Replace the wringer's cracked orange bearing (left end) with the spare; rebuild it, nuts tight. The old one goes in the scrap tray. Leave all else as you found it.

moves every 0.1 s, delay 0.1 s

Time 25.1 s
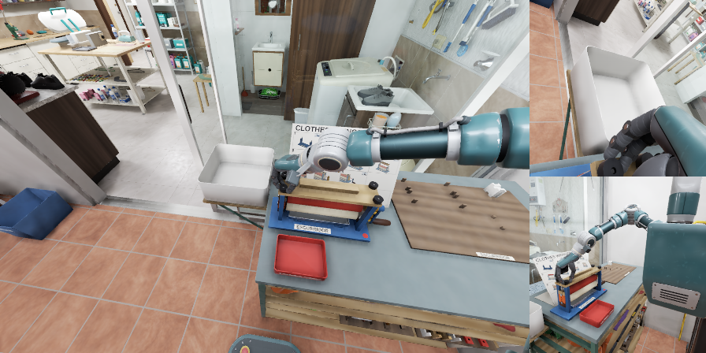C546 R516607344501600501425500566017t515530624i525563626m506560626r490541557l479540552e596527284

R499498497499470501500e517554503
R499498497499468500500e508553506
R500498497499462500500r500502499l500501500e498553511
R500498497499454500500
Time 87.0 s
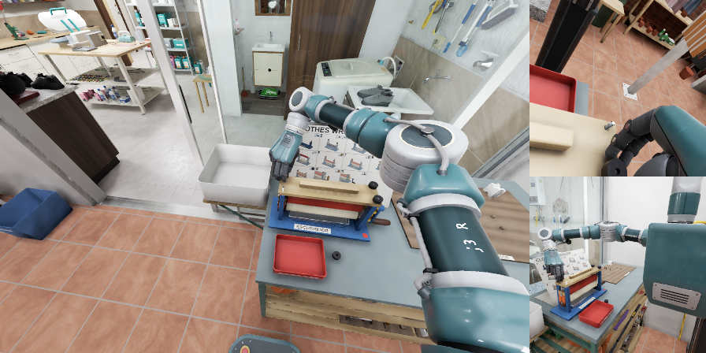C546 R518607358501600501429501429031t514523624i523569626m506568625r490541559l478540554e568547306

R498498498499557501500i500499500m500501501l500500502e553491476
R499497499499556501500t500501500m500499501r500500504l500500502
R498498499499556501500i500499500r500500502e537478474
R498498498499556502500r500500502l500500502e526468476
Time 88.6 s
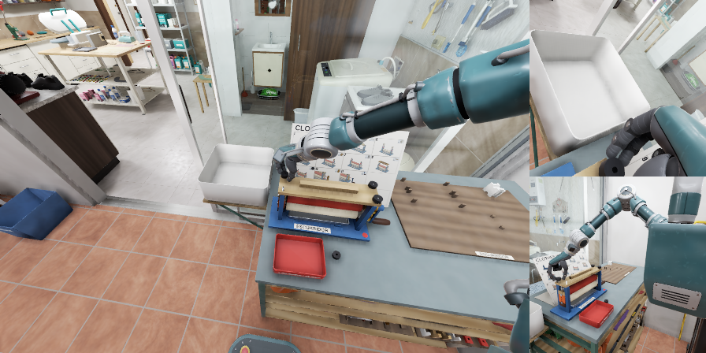C546 R518607358500600500463500593029t515525624i524569625m506569625r490540566l479540559e573507290

R499500500501528500500e512519508
R499499500501533500500e509525512
R498500500500543500500e499529517
R498500499499552500500
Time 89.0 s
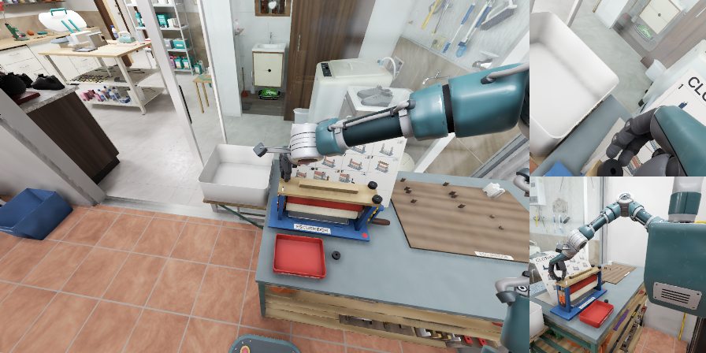C546 R518607359500600501511499599029t515525624i524569625m506569625r490540566l479540559e576517294

R498500499499555500500e466514522
R497499499499555500500e468521523
R498501498499555500500
R500502498499555500500
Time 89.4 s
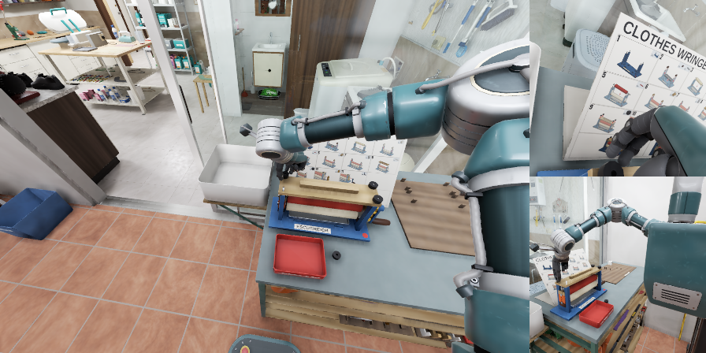C546 R519607359499600501578500563029t515525624i524569625m506569625r490540566l479540559e564524303

R499501498499555499500
R498500498498555500500
R498500498498555500500e468523511
R499500499499543500500
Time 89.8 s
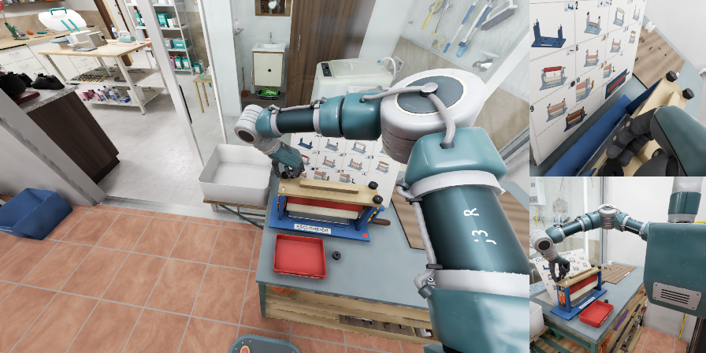C546 R519607358499600501599501489029t515525624i524569625m506569625r490540566l479540559e551533308

R498500499500522500500
R499500498500506500500
hold
hold
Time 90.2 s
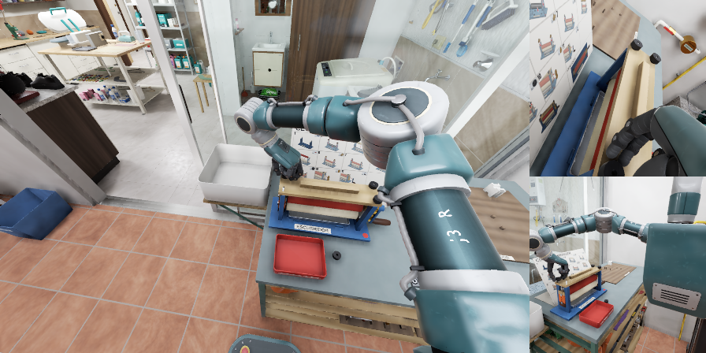C546 R518606358500600501595500470029t515525624i524569625m506569625r490540566l479540559e548535309

hold
hold
R499500500
hold
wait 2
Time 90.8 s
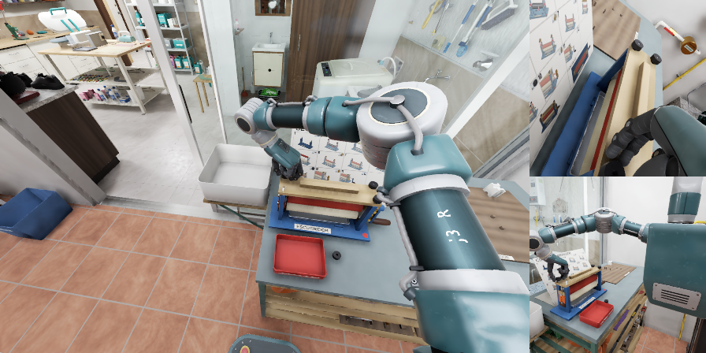C546 R518607358500600500595500470029t515525624i524569625m506569625r490540566l479540559e548535309

Rt500504500i500495500m500495500
R499499499500499500500
R499499499500498500500t500504500i500495500m500495500
R499499499500496500500t500501500i500495500m500495500
R499499499500493500500t500499500i500495500m500495500
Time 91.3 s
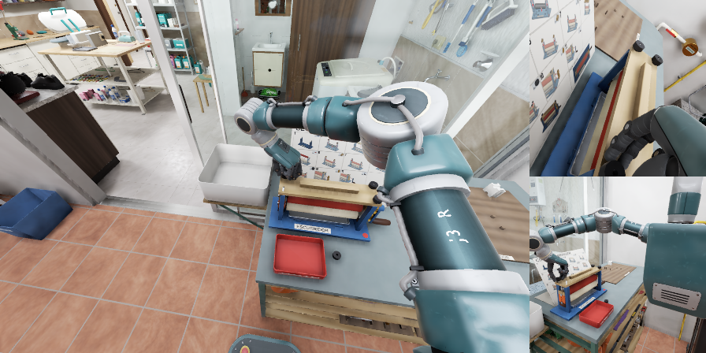C546 R518607358500600500596500473021t515528624i524563626m506563626r490540566l479540559e548535309

R499499499500488500500t500501500i500499500m500499500
R498499499501479500500t501507498i499499499m500498498r500500499
R498499500501470500500t501513497i499497498m500497497r500500497l500500498e511486495
R499499500501459500500t500514496i499494498m500494497
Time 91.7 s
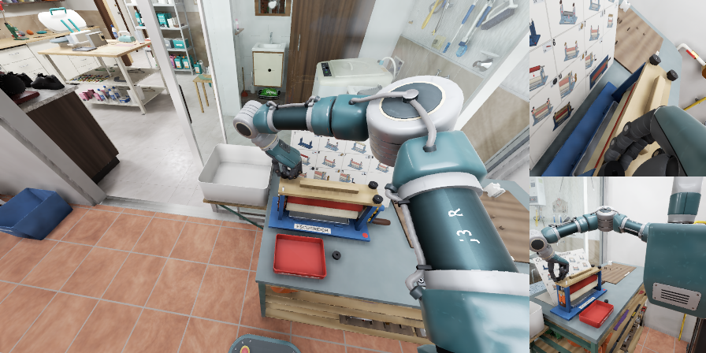C546 R518607359500600500600500501019t516529624i523562625m506563625r490540565l479540559e552531307

R499499499500451499500t499510497i500495498m500495498r500500497l501500497
R500498499501447500500t499508498i500496499r500500497e540495490
R500498499501446500500t499509498i499496499m500494498l501501498
R500498499501446500500t500511497i499495499r500500497l500500498
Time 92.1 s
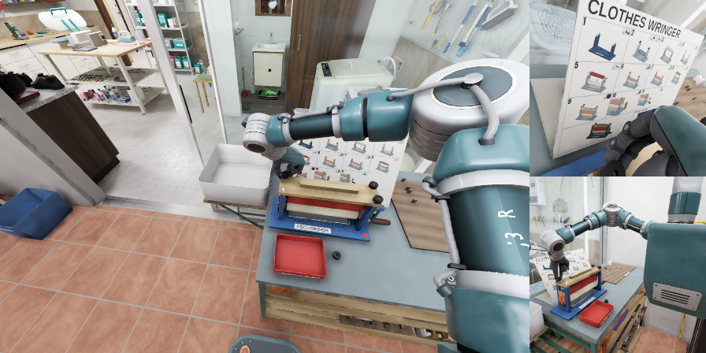C546 R518607359500600500574500567018t516529624i524561625m506562625r490540561l479540556e566528303

R500498499501446500500t500512497l500500498e543498481
R500498499501447500500r500500497l500500498
R500498499501447500500t499512497l500501498
R500498499501451501500r500501498l500501498e534506481
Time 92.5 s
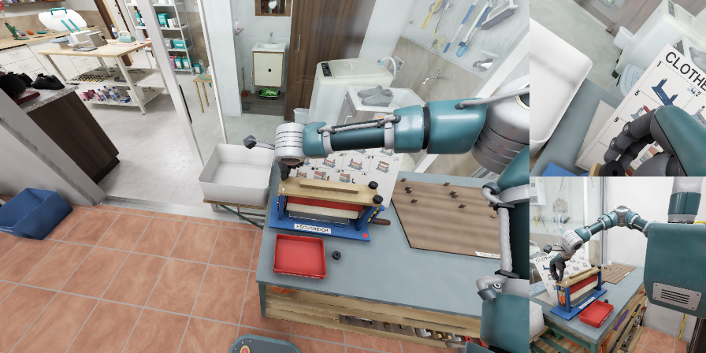C546 R518607358501600500506500600018t516530624i524562625m506563625r490540558l479540553e584528295

R500498499500456501500
R500498500500460500500
R500497500501464501500t498510497i499494498m500493497r499501499l500501499
R500497500501467501500
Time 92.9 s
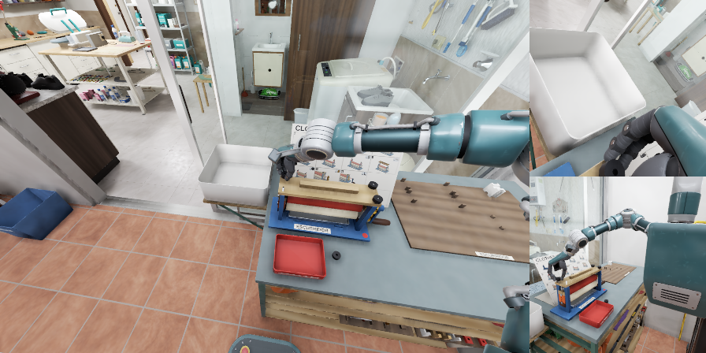C546 R518607358501600500449500586018t516530624i524562626m506563626r490541557l479541552e592530290

R500497501501468501500e512528499
R499497501500466500500r500501499e512546502
R500497501500464501500e507553505
R501497501500462501500
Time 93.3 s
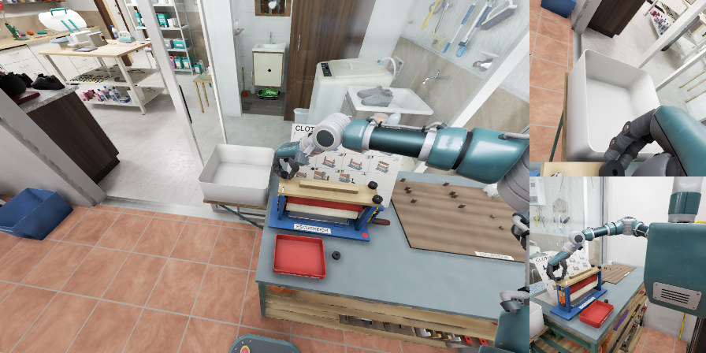C546 R518608358501600501415500552018t516530624i524562625m506563625r490542556l478542551e596546291

R500497501500458500500
R500497500499453500500
R500498500499449500500t496510497r500501500
R499498500499447501500e454510529
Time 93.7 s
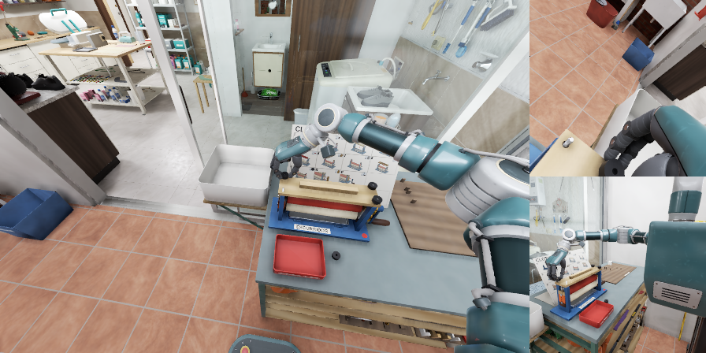C546 R518608358501600501401501489018t517531624i524563626m507564626r490542556l478542551e588557298

R499498500500446500500
R499498500500446500500
R499499499499446499500e437497523
R499499499499447499500
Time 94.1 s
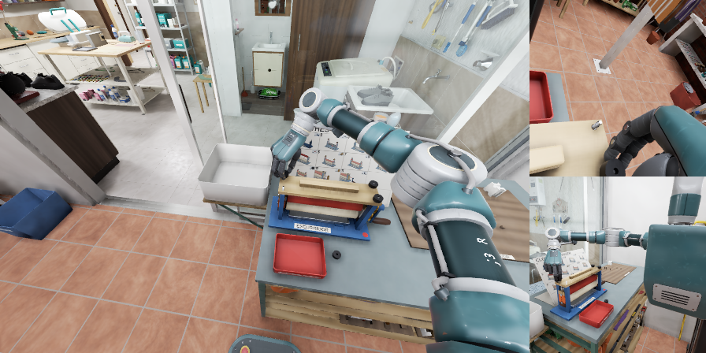C546 R518607359499600501436501423018t515531624i524563625m507565626r490543556l478542551e566557308

R499499499500452499500
R498499498500459499500t499508498m499490496
R498499498500462499500
R499499498500458499500e460466503
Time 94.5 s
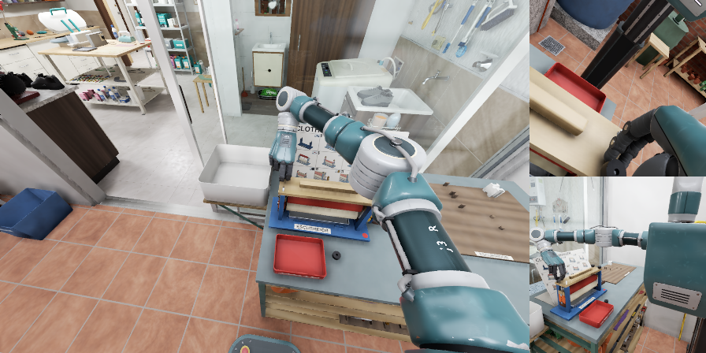C546 R518607359499600501493501400018t514530624i524562625m506564625r490543556l478542551e549553311

R499499499500455499500
R499499499500467499500t500510497m500492497e480485499
hold
R499499499500497499500
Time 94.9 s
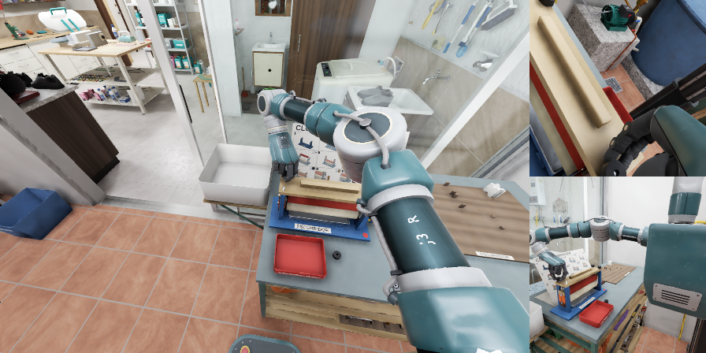C546 R519607359499600500537501407017t514530624i524562625m506563625r490543556l478542551e542544311

hold
hold
R499499498500507500500t500508498i499496499m500494498
R499499498500514500500t500503499i500498499m500498499
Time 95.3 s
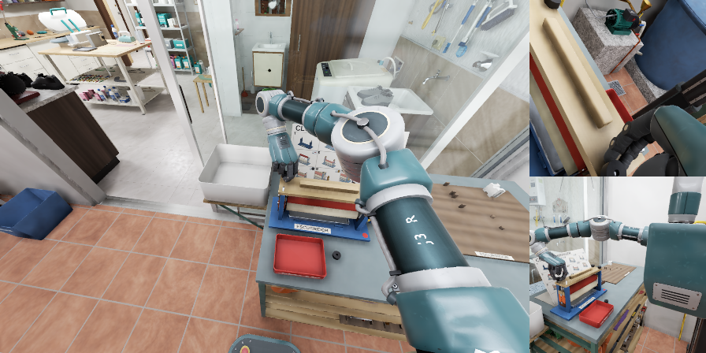C546 R519607359500600501535501406018t514530624i524562625m506563625r490543556l478542551e542544311

R499499499499524500500t500499500i500501500m500501500
R499499499499534500500i500502500m500501500
R499499498500545500500t501498500i500502500m500501500e527513500
R499499498500553500500t501497500i500502500m500501499
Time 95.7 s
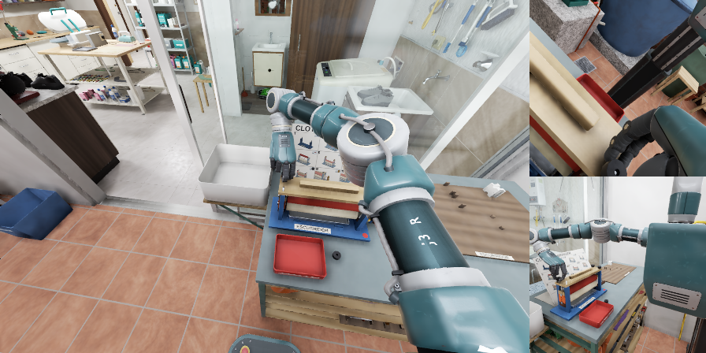C546 R519606359500600501490501401021t514529624i524564625m506566626r490543556l478542551e548548311

R499499498500557501500t500497500i500502500m500502499
R499498499499558501500i499502500e556496487
R499497498499559501500
R498498498500559500500e558487475
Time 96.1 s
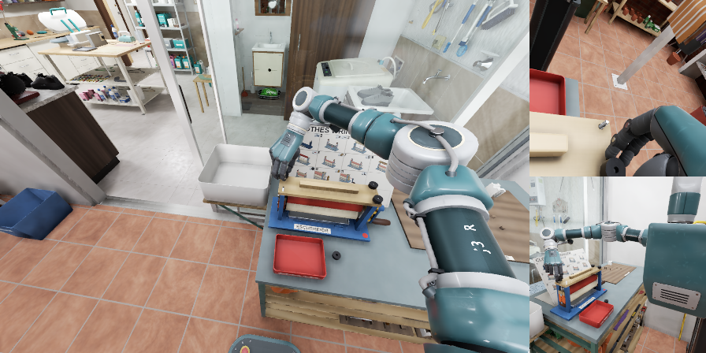C546 R518606359501600500420501440027t514526624i524567625m506568625r490543556l478542551e571547305

R498498498500558500500
R499499499500558501500e543479472
R499499499500555501500t500499500i500501500r500500503l500500503
R498499499501552501500e514460480
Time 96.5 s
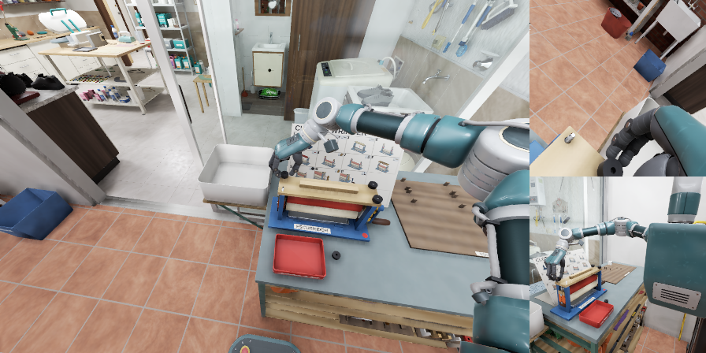C546 R518606359501600500401501517027t514526624i524568625m506568625r490543557l478542551e589538295

R497500498501544500500r500500503
R498500498500534500500r500498504l501498503
R498501498500528500500t501500500r500499503l500499503e474454496
R499501499500527500500l500499502
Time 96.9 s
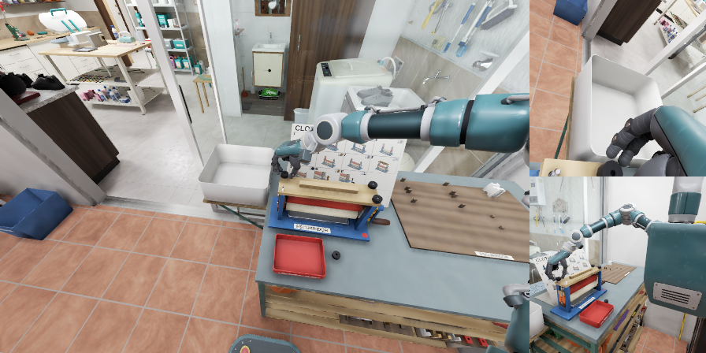C546 R518607359500600500424500565028t514525624i524568625m506568625r490542562l478540556e584519291

R500500499500525499500r500500502l501498503e460458497
R499500498500521499500l501499503e475478498
R499500498500518500500r500500502l501499503e489492499
R500500499500517500500r500500502e493496501
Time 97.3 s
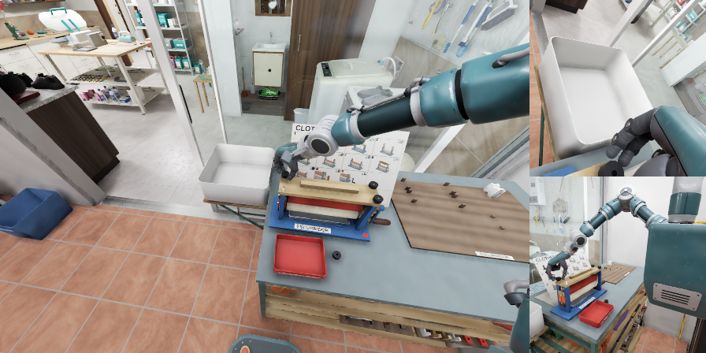C546 R518606359500600500447500585028t515525624i524568625m506568625r490542564l479539559e573507289

R499500499500516500500e495498502
R497499499500516500500r500499501e499502502
R498500499500516500500e504507503
R499500499500520500500r500499501e508512505
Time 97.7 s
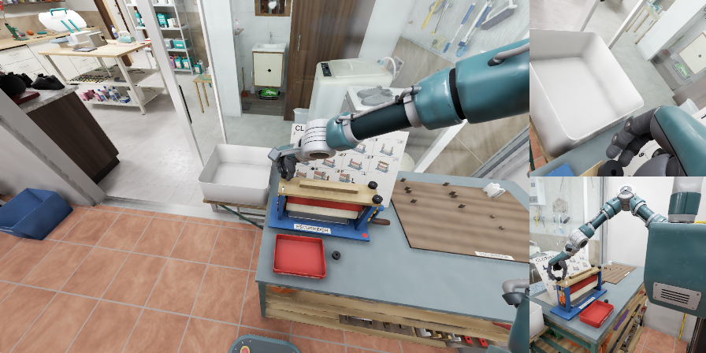C546 R518606359500600500468500595028t515525624i524568625m506568625r490541565l479539560e573507290

R499500499499533500500e509522511
R498500499500547500500e504532518
R498500499500556500500e487528522
R498500499500558500500
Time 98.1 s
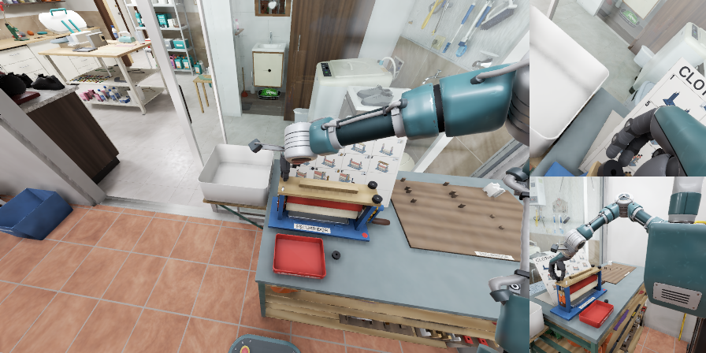C546 R518606359499600501527500596028t515525624i524568625m506568625r490540566l479539560e573517296

R497500499499558499500e467523524
R498500499499559499500
R500501498498559500500
R499501498499558500500
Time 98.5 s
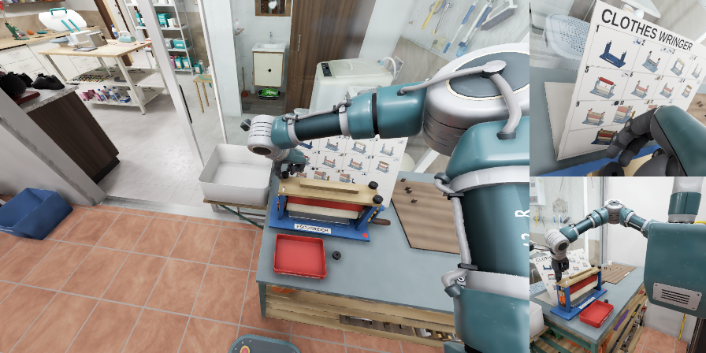C546 R519606359500600501590500545028t515525624i524568625m506568625r490540566l479539560e559526304

R498501498499558500500
R498500498498555500500e469524511
R498500498499535500500
R498500499499514500500
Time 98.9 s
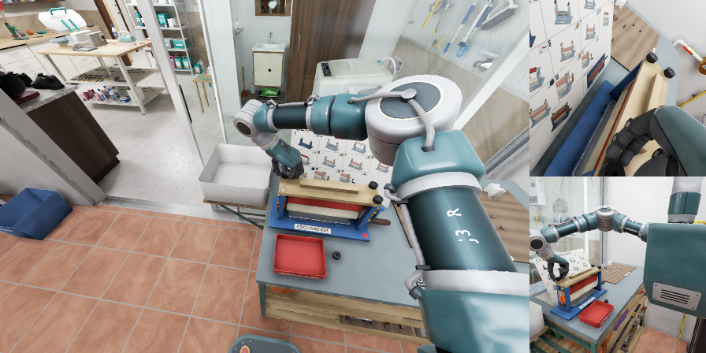C546 R519606358500600500597500475028t515525624i524568625m506568625r490540566l479539560e548534308

R499500498500502500500
hold
R500499499
hold
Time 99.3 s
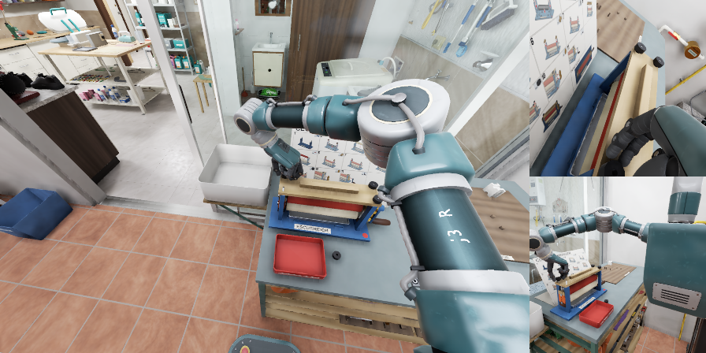C546 R518606358500600500596500474028t515525624i524568625m506568625r490540566l479539560e548534309

hold
Rt500504500i500495500m501496500
R499499499500499500500
R499499499500498500500i500495500
R499499499500496499500t500498500i500495500m500496500
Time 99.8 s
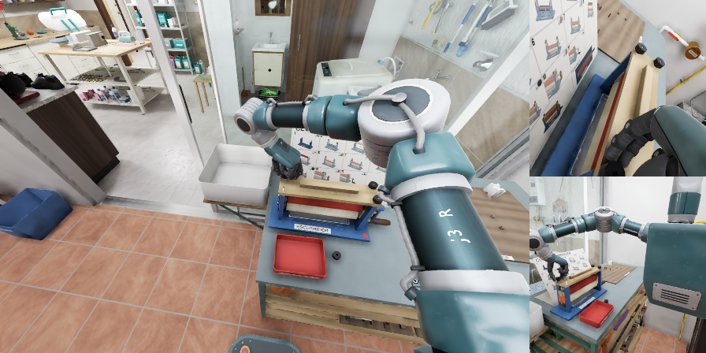C546 R518606359500600500597500475022t515527624i524564625m507565625r490540566l479539560e548534309

R499500499500493499500i500495500m500496500
R499500499500488500500i500500499m500496500
R499499499500479500500t500503500i500498499m499500500
R498499499501470500500t501508499i499496499m499498499r500500498l500500498e514486494
